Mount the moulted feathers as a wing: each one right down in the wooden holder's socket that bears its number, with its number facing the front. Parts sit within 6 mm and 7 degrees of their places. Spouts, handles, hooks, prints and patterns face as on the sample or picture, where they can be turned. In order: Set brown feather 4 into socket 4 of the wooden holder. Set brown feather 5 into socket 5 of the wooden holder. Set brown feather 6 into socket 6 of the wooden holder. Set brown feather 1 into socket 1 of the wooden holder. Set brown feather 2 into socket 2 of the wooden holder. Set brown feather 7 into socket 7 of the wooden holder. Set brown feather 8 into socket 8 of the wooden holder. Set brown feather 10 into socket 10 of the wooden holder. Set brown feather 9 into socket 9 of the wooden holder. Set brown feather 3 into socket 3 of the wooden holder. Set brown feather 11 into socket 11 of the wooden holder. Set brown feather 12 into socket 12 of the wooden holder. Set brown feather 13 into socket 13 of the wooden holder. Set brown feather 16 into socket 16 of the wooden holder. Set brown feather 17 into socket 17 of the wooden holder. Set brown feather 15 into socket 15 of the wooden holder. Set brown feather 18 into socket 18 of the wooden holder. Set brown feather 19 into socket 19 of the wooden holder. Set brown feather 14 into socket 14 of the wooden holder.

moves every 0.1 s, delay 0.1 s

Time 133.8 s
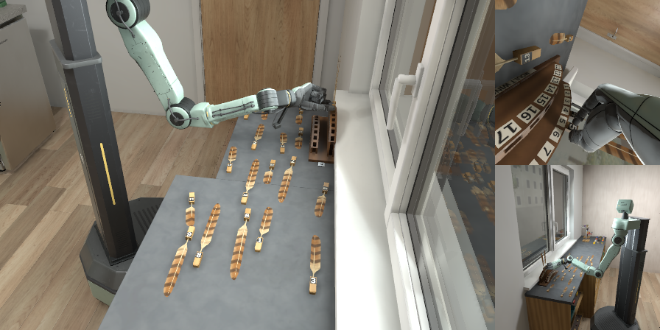C535 R580688611596520483518496598003t518540648i522569651m508554575r487552567e441697611

R502504500
Rt505514496i502485495
hold
hold
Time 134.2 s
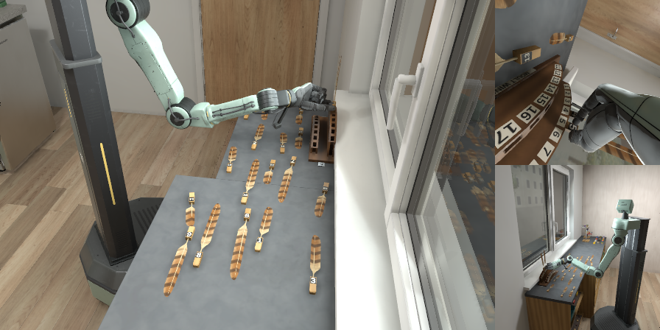C535 R581688611596520483518496598003t518539648i521569651m508554575r487552567e441697611

Rt504509498i502490497
R500503500t501502499i500498499
R498503499t500499500i500501500
R495502499
R490499498t500499500
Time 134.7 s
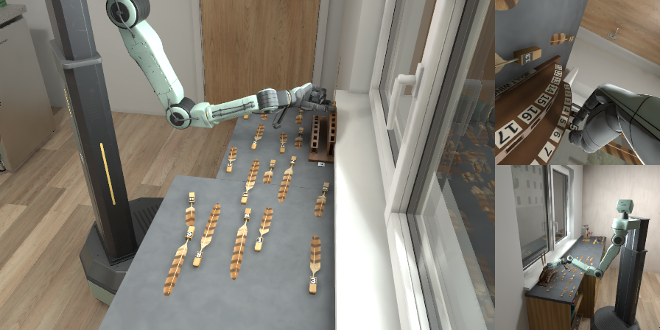C535 R580689611596521483518496598005t518538648i521571651m508554575r487552567e440697611

R485497496t500498500i500500499
R476497486501501501500t500496500i499504500m500500501r500500501
R468499475502503502500t501493500i499509500m500500502r500498505
R461501464506505504500t501493500i499510500m500499508r500499506
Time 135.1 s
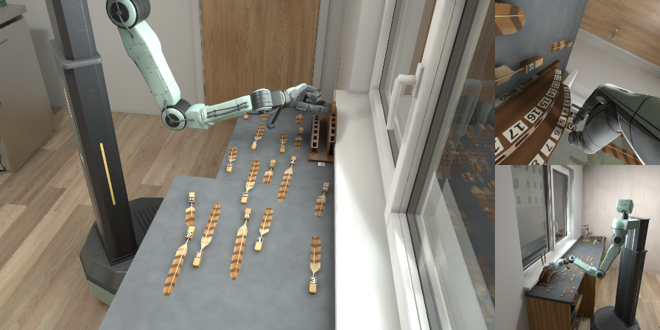C535 R571688607596522482519496598009t518535648i521573651m508554576r487552568e432700610

R457503456510508506500t501496500m500497508r500499506
R457504452512511508500t501500500m500499508r500499506
R458504450514513510500m500501505r500498505
R459504449515514511500m500502504r500498504
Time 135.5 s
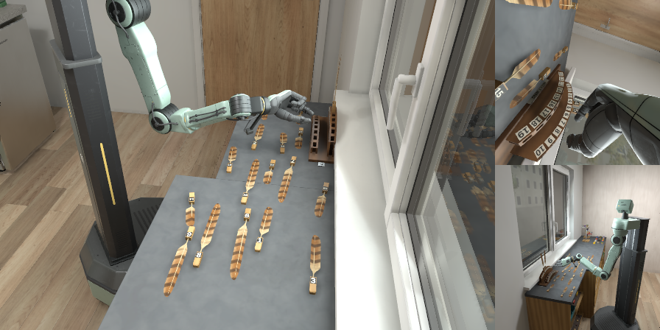C535 R553690587590535474533484593017t519531648i520581650m508552585r487550576e421703610

R460505448516515511500m500500503
R460505447517516512500m500500502
R460505447518517513500r500500501
R461504447519517513500m500500501
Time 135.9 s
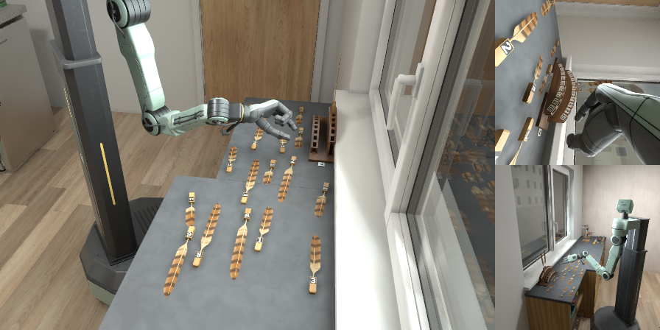C535 R532694562573560467559468574016t519532648i520581650m508553589r487548579e417703607

R461505446519518513500
R462505445519518514500
R461506445519518514500
R462506445519518514500
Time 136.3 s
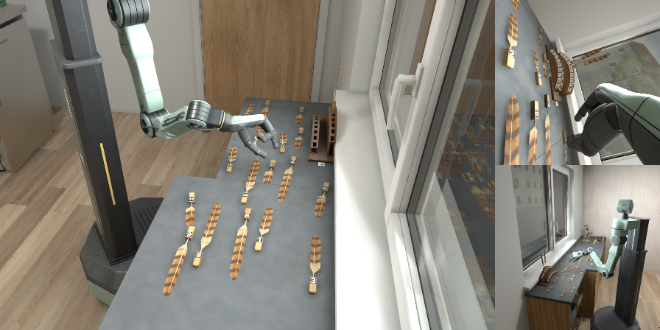C535 R514697538552581472581464546016t519532648i520581650m508552590r487548580e418701597

R462506444519518514500
R461506444519517514500
R460506443519517513500
R461507444518517513500
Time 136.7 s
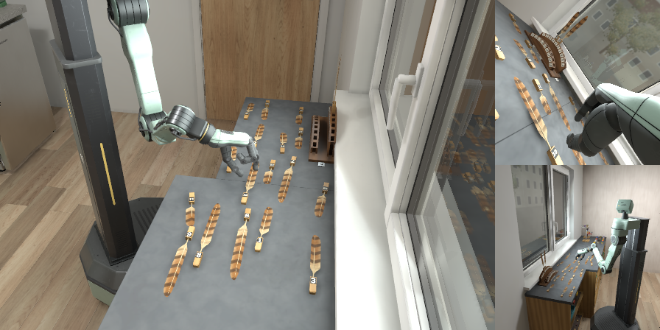C535 R498700518531594486594471518016t519532648i520581650m508552590r487548580e420695581

R461508444516516513500
R461508444515514512500
R461509445514513511500
R464510449512512509500
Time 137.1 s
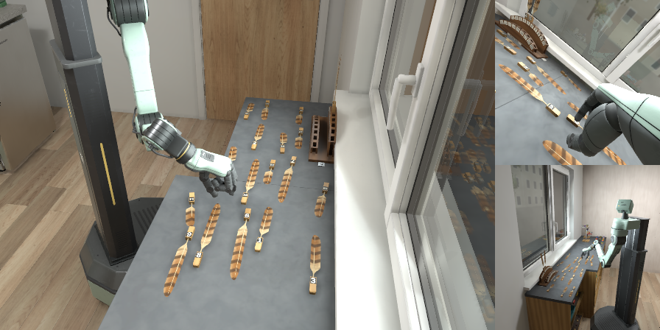C535 R478705491511599508599490488016t519532648i520581650m508552590r487548580e419685561

R466510454510510508500
R469511458507508506500
R472513462504505504500
R480515472502503503500
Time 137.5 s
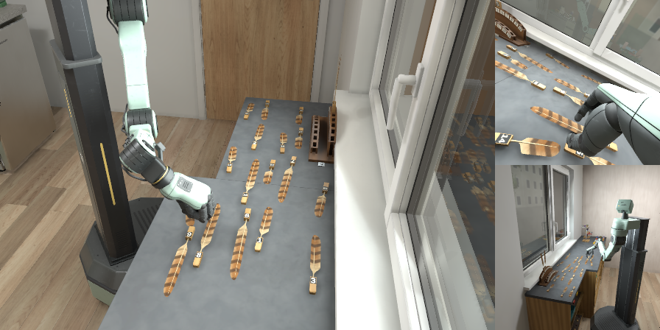C535 R464710473504598521597501476016t519532648i520581650m508552590r487548580e416672547

R489514485
R497510495
hold
R500500500
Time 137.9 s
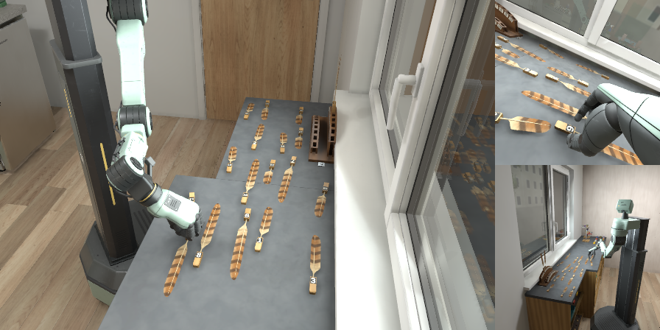C535 R461715469503598521597502475016t519532648i520581650m508552590r487548580e415670544

hold
Rt500499500i500498499
R500505500t500503500i500495500
R501511500t500504500i500495500
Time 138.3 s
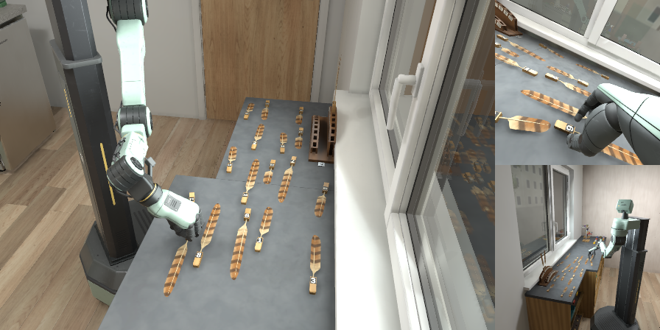C535 R461715469503598521597502475015t519532648i520579650m508552590r487548580e415670544

R501512500i500496500
R500508500t500504500i501494500
Rt500503500
R499502500t500503500i501495500
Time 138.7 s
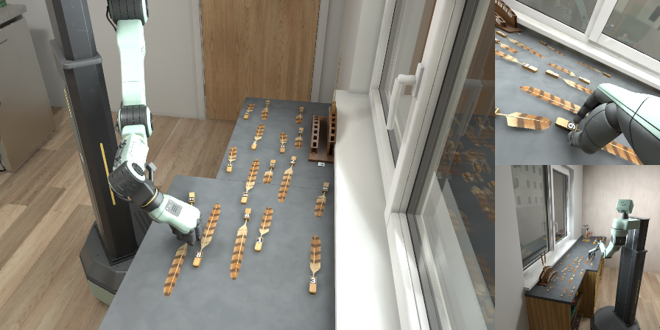C535 R461718469503598520597502475007t520537648i521573651m508552590r487548580e415670545

Rt500503500i501494499
Rt500504500i501493499
Rt500501500i500498499
Rt501505499i501493498m500500499r500500499
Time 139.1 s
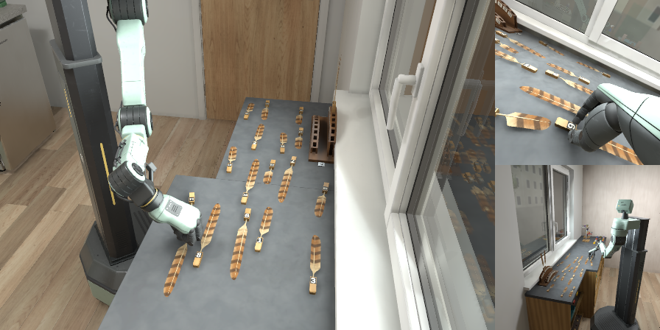C535 R461718469504598520597502475004t520539649i522571651m508552590r487548580e415670545

R499501501t501512496i502486495m500499496r500500496
R500498501t502517494i503481493
R501493501m500500496r500500496
R502487502t501511497i502488496m500500496r500500497
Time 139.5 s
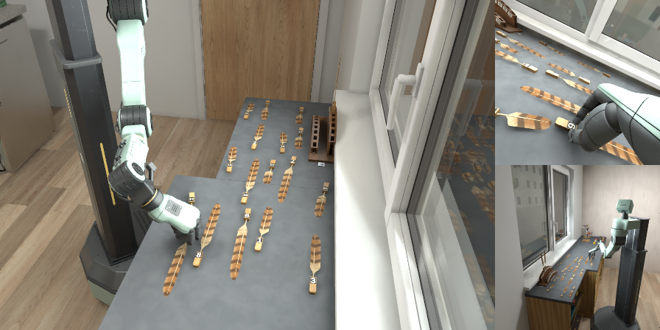C535 R462717469503598521597502475001t520540648i522570650m508552585r487548575e415670545

R508483511499499500500t500506499i501492498m500500496r500500497
R518480522498499499500m500500496r500501497
R526480532496497497500t501508498m500500496r500501497
R530481538494494495500t501511497i501490497m500500496r500501497
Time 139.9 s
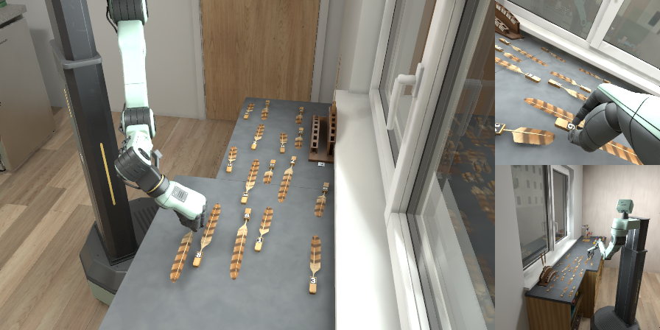C535 R468709477505599517597499477003t519539649i522569650m508552580r487549572e417677551

R533483543492492493500t501513496i502488496m500500497r500501497
R536484547490490491500t501515495i502486495m500501498
R539485551488488489500t502516495i503484494m500501498r500501498
R540485553486486488500t502517495i503483494m500502498r500502499
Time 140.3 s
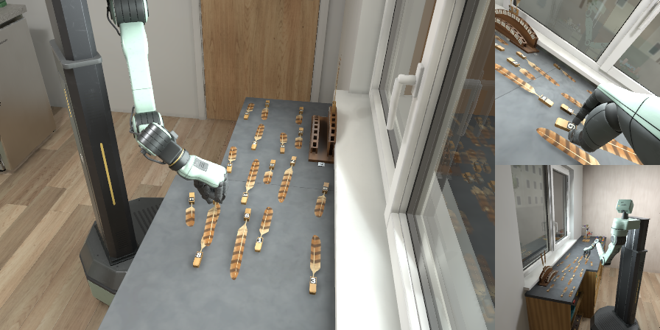C535 R484702497516599502598484492002t519540648i522569650m508553577r487550568e420688566

R540485553485485487500
R539486553484485487500
R539488553483485486500
R540488553483484485500
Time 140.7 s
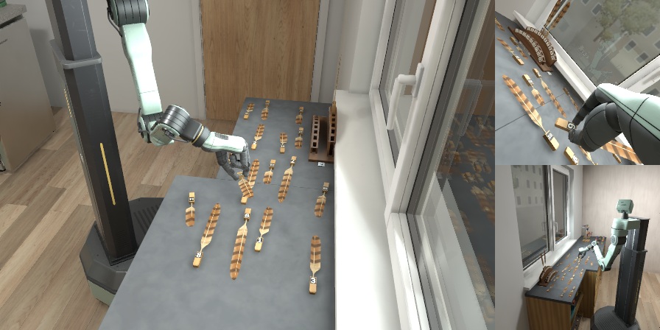C535 R505695522538590481591466524003t519540648i522569650m508554575r487552568e421696583

R540488552483483485500
R539489551482483485500
R539489551482484485500
R540489551483484485500
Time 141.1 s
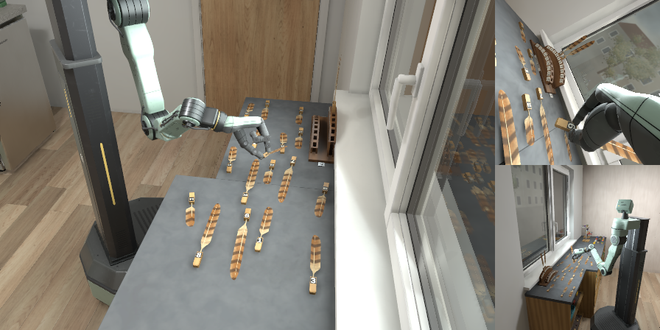C535 R520690542559576472576460551003t519540648i522569650m508554575r487552568e420701597

R540490551482483485500
R541491550482484485500
R541491549483484485500
R541491549484485486500
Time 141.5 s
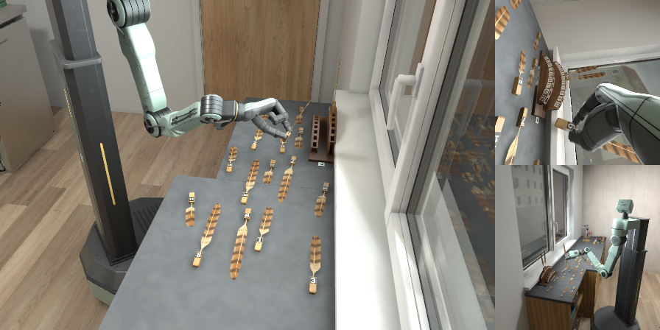C535 R539684564580553471552463577003t519540648i522569650m508554575r487552568e422702603

R542491549484485487500
R543492549485486488500
R543492548487487488500
R544494547488488490500
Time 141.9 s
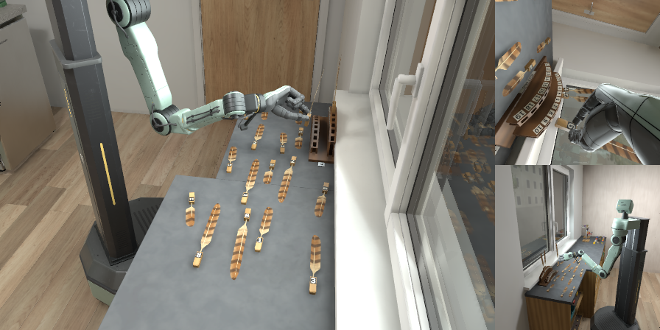C535 R558680585593532479529475592003t519540648i522569650m508554575r487552568e429700605

R544496543490491492500
R541500536493494494500
R534504526496496496500
R524507514
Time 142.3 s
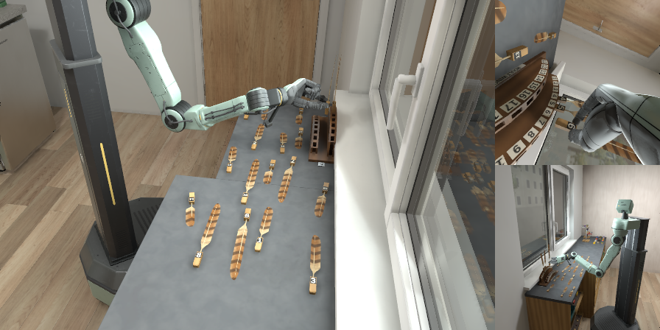C535 R577679602597521486518484597003t519540648i522569650m508554575r487552568e440697607

R514507504
R506505500t503516495i502484494r500500499
Rt503511497i502489496
Rt502507498i501493498
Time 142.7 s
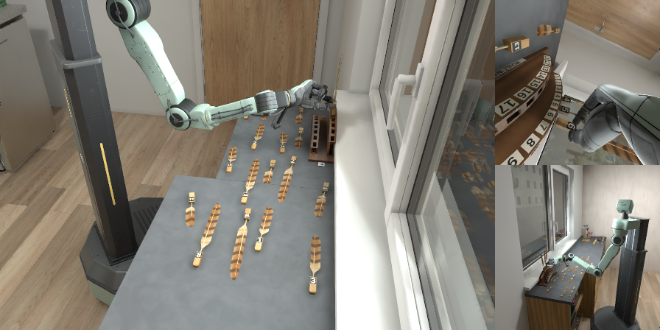C535 R579681602597521486518484597003t520540648i521569650m508554575r487552567e442696607

hold
hold
R501500501502498499500i501492497
R501500501504497498500
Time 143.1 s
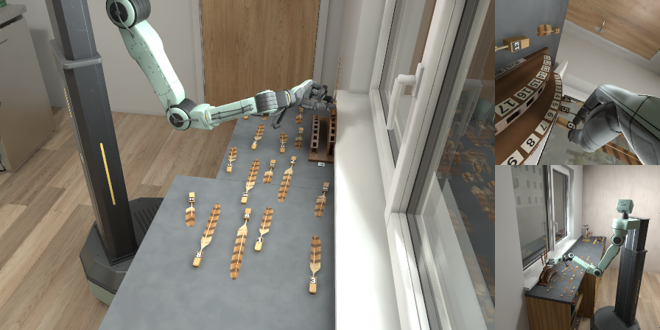C535 R579681603597520488516481597004t520540648i521570650m508554575r487552567e442696606

R500502500
R500505500
R500507500
R500507500
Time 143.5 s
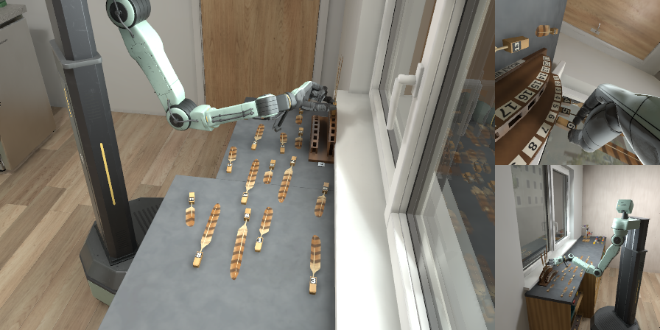C535 R579683603598519489515480597004t520540648i521570650m508554575r487552567e442696606

R500505500
Rt501509497i501490497
Rt502511497i502488497
Rt502513496i502486496
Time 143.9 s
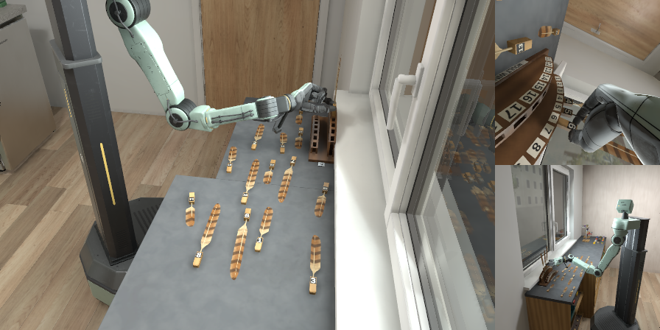C535 R579684603598519489515480597003t519540648i521570650m508554575r487552567e442696606

Rt503515496i503484495
R500503500t503516495i503484494
R500505500
R500508500t503515496
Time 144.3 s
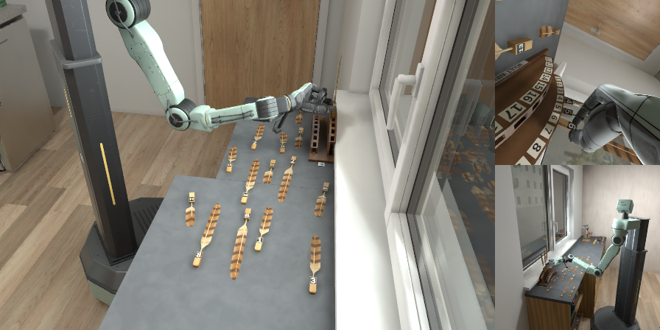C535 R579684603598519489515480597002t519541648i522570650m508554575r487552567e442696606

R500510500500500501500t503514496i502485495
R501511501499500502500
R501511502498500502500
R501508502499500502500
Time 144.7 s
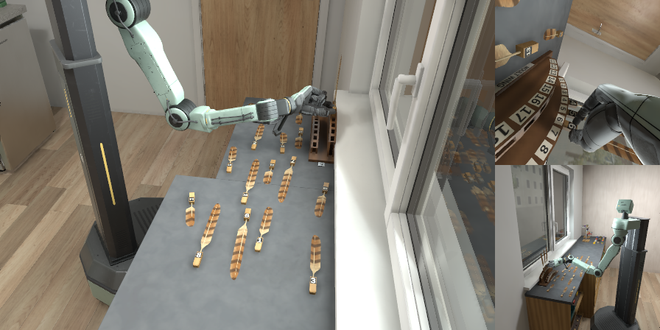C535 R579688603597520489515482597003t518541648i521570650m508554575r487552567e441696607

R501505501t504514496i502486495
hold
Rt505513496
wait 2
R500505500t503509498i501491497
R499504500t501502500i501498500
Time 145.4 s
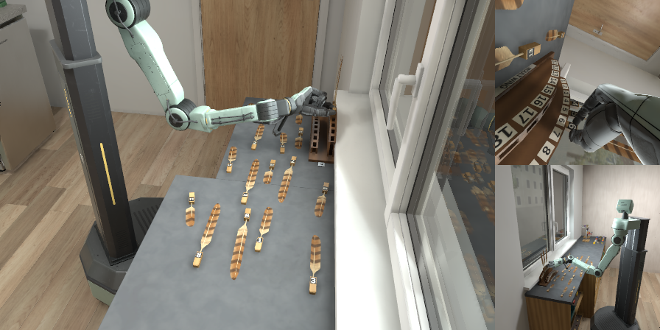C535 R579688603597521489515481597003t518541648i521570650m508554575r487552567e441696606

R497504500t500499500i500500499
R495502499i500500499
R490500498t500499500i500500499
R485497495t500498500i500501500
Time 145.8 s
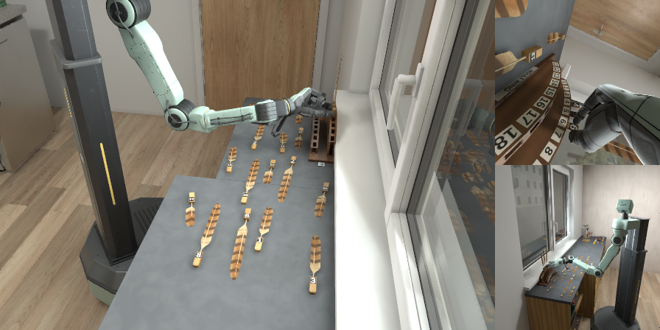C535 R577689603597521489515482597004t518540648i521571650m508554575r487552567e439697607

R479498484501501500500t500496500i499505500m500499502r500499502
R474500471502503501500t501492500i499508500m500500502r500498506
R471503458504508504500i499507500m500500506
R471504449507512507500t501497500m500497507r500499507
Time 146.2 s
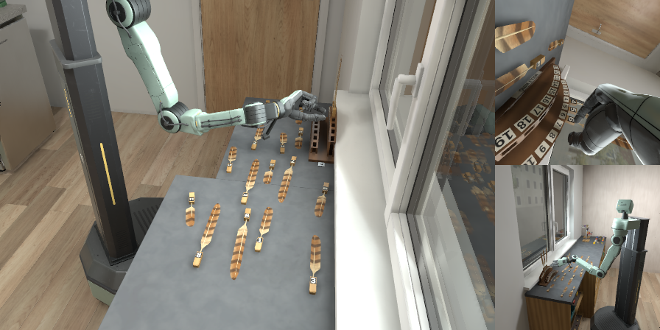C535 R564689588595526482524478594016t519532648i520580650m508554580r487550573e432700606

R472505445510516508500m500499509r500499506
R473506443511518509500m499501505r500499506
R474506442512520510500m499501504
R475506441513522511500m500500503
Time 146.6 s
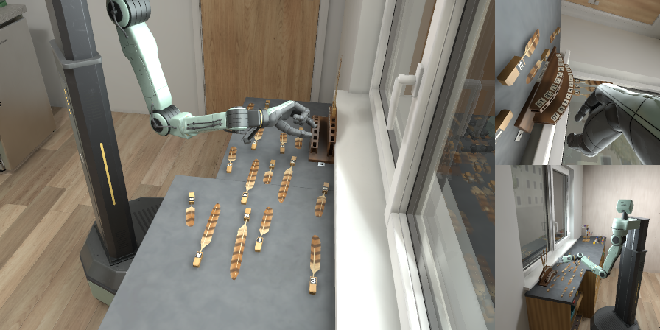C535 R554692565585541466548469582016t519532648i520581650m508553587r487549579e425701604

R475507441514523512500m500500502
R476506441514524512500m500500502
R477506440514524512500
R477506439514524512500
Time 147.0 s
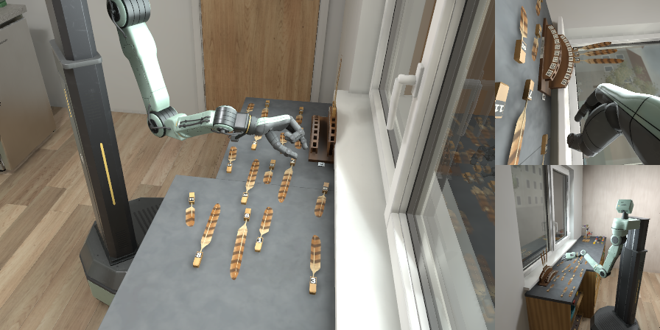C535 R542696539561563453577465553015t519532648i520581650m508552589r487549580e425700599

R478507439514525512500
R478507438514525513500
R478507438513523513500
R478507438513522512500
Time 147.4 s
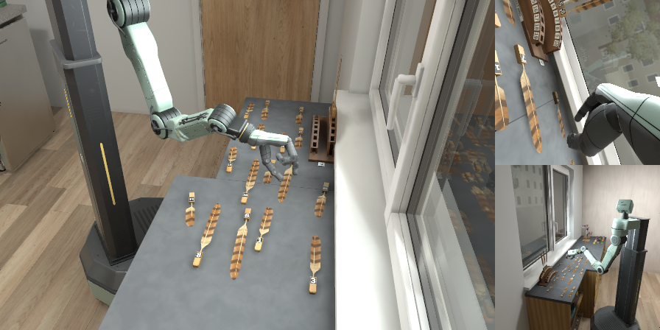C535 R531701512531582452595474516015t519532648i520581650m508552590r487549580e432695588

R477508438512522511500
R477509437511521510500
R478511439510518509500
R478512441509516508500
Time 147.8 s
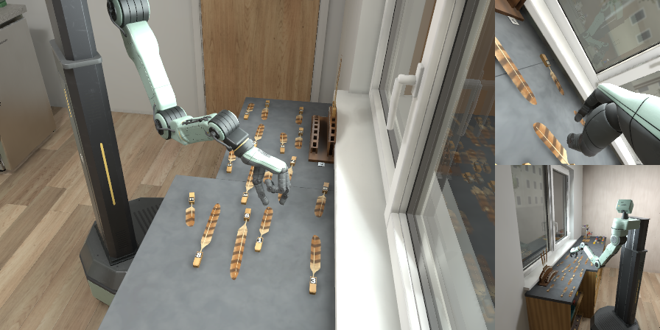C535 R520706486504593463598489483015t519532648i520581650m508552590r487549580e439685571

R480514449506512506500
R484515460503507504500
R490515476501503502500
R496512489
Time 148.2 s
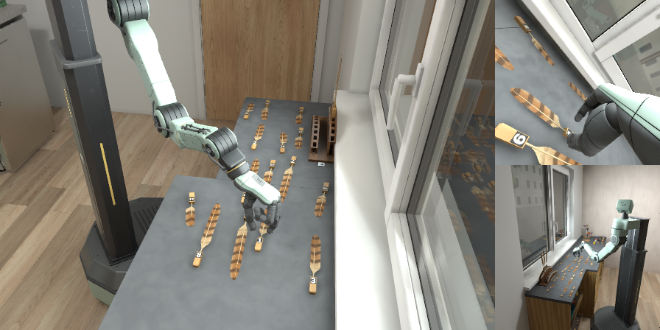C535 R512713468494595470596497471015t519532648i520581650m508552590r487549580e440676560

R499507497
hold
hold
R500507501500501500500t500502500i500497500
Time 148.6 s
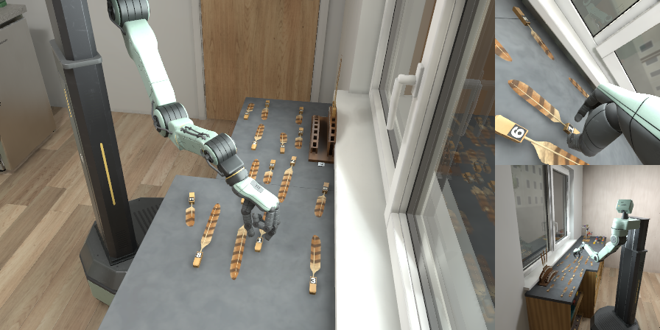C535 R512714468494595470596497471015t519532648i520581650m508552590r487549580e440677560

R500514501500502500500t501503500i501495500
R499513501t501503500
R500506500t500503500i500495500
Ri500496500
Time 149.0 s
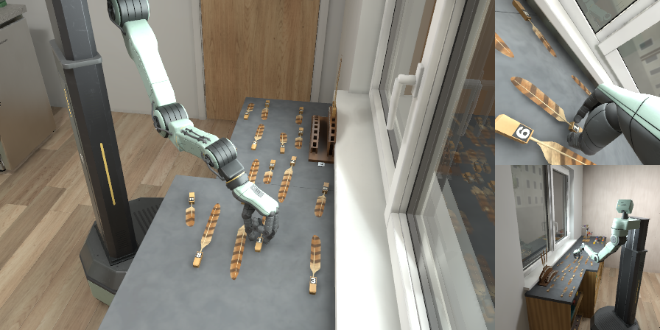C535 R512718468494595470595497469010t519535648i521575650m508552590r487549580e440677561

R500503500t500503500i500495500
Rt500504500i500495500
Ri500495500
Rt501505500i501495500
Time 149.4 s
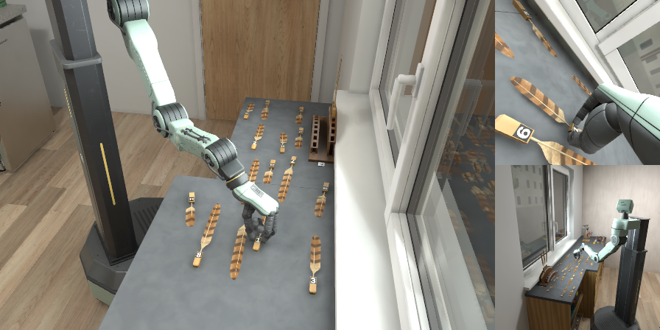C535 R512718468493595470595497469006t519536649i521570651m508553590r487549580e440677561

Rt501502500i500499500
R500501500t501507498i501493497m500500499r500500499
R500498500t502514496i502487495m500499496r500500496
R500492502t502519494i503483493
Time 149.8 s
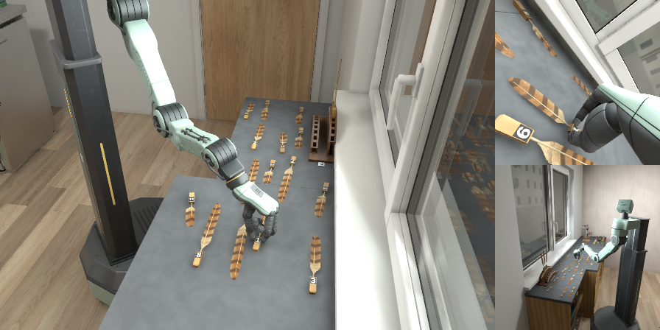C535 R512718468493595470595497469003t519538648i522568650m508552588r487549578e440677561

R502486506t502512496i502489496m500500496r500500496
R507481519500500499500t501507498i501493498m500500496r500500497
R512479533501501497500m500500496r500500497
R517479546502503494500t501508498m500500496r500501497
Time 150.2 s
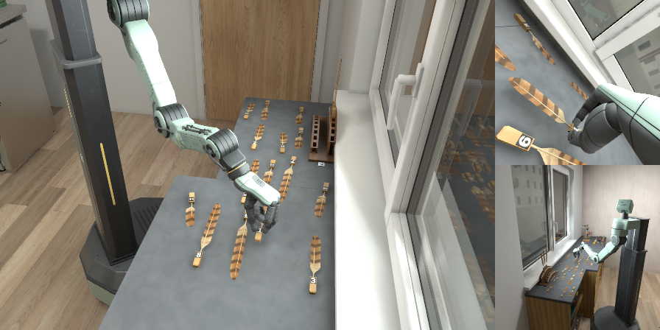C535 R516709478497595470595494468003t519538648i522568650m508552582r487549573e440681566

R520481555503505491500t502510498i502490497m500500496r500501497
R521482560505506488500t502512497i502488496m500500496r500501497
R521484561506507486500t502514496i502486495m500500496r500501497
R521486561506508485500t502515495i503485494m500501497
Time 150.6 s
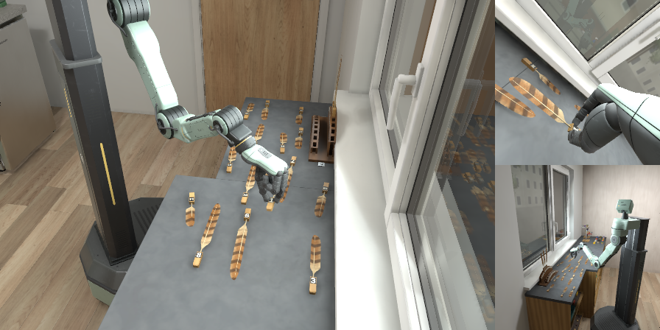C535 R525702505512596476588479458003t519538648i522568650m508552577r487551569e438690581

R521488561506508484500t502517495i503483494r500501498
R521489562506508482500m500501499
R521490562507508482500
R521491562507509481500
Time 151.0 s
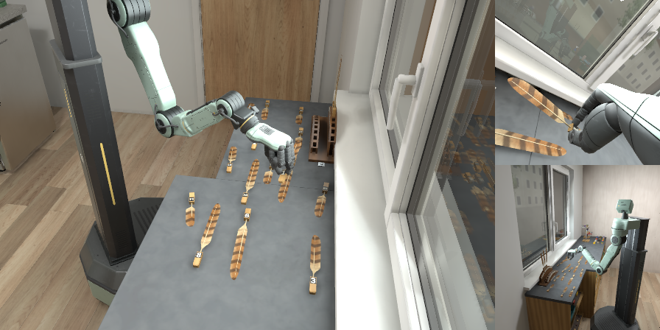C535 R534697528532593481576463447003t519538648i522567650m508554576r487551567e432698597

R521492562507509481500
R520493559506509481500
R519493556506508482500
R518495552506507483500
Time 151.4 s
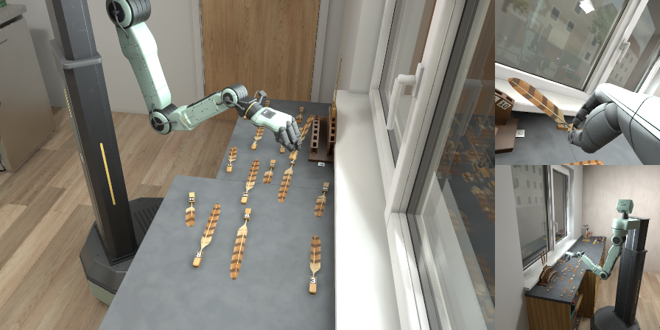C535 R544693555554582483555450433003t519538648i522567650m508554576r487551567e423702611

R517496548505507485500
R516497546505507486500
R515497545505506486500
R515497544505506486500
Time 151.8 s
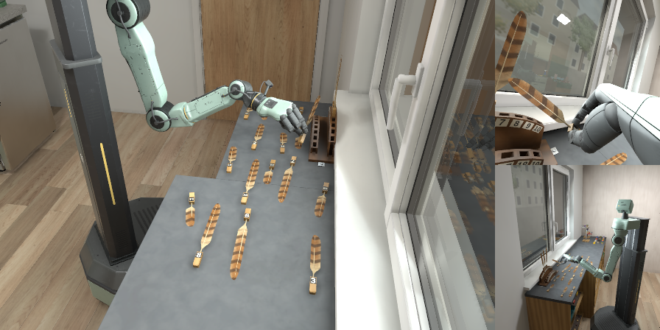C535 R551691575569570482536445424003t519538648i522567650m508554576r487551567e420703618

R516497544505506486500
R518498546505507486500
R518498547505507486500
R519498551505507485500
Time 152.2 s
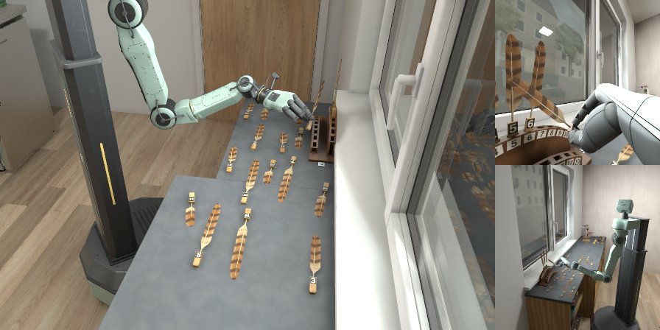C535 R559689596581555479516445418003t519538648i522567650m508554576r487551567e424703622

R522498556506507485500
R523499558505506485500t503515496i502485494
R523499555505506486500t503517495i503484493
R522500552505505488500t503513497i502488496
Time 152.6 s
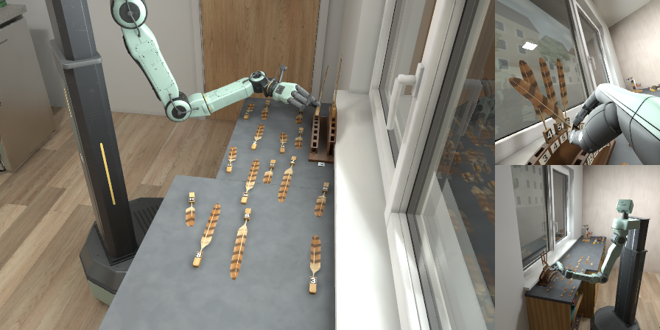C535 R569688620589538473495450413003t519538648i522567650m508554576r487551567e437698632

R521500546504504491500t502514496i502488495
R520502541503503493500t502513497i501488496
R520503536502502495500t502513496i502487495
R521506531501502497500t502512497i502489496
